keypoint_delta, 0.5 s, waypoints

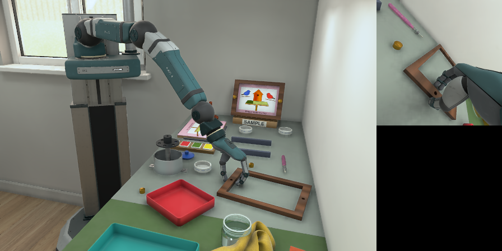R 145 491 858, -5 99 -15, 87 -3 -49, 29, tips 16 23 124, 24 67 125, 7 68 125. Base. Camera 507, 0 34 94, 100 0 0

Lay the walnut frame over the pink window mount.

R499500500516500492488500508t500513498i500492499m500492499 B500500500
